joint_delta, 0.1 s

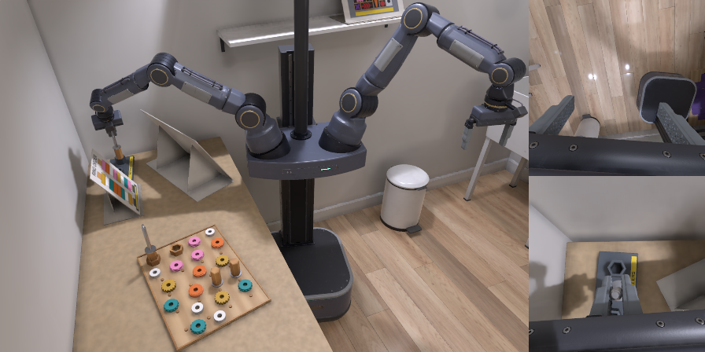R joints 97 40 -10 55 -19 53 -109, -153 -802 992, -48 -16 -87, -32 95 0, 11. L joints 31 13 -2 83 -17 73 -29, 387 497 1120, 0 0 -100, 0 -100 0, 110. Torso joints 587. Base. Camera 1331 -228 1730, -82 4 -57, 8 100 -5

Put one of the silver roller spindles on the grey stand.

R514514505477506505487489 B500500500
